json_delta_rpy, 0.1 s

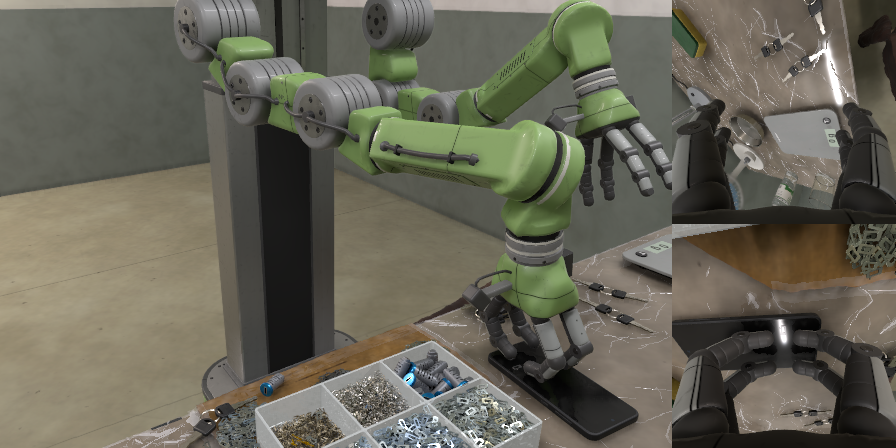R 702 -79 772, 2 14 -99, -99 13 0, 18, tips 18 -17 131, 18 17 130, -18 17 130, -18 -17 130. L 618 209 911, 47 0 -88, -80 42 -43, 126, tips 18 74 147, 18 -74 147, -18 -74 147, -18 74 147. Camera 1055 -592 1185, -77 51 -38, 55 84 0

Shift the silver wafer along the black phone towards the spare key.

{}
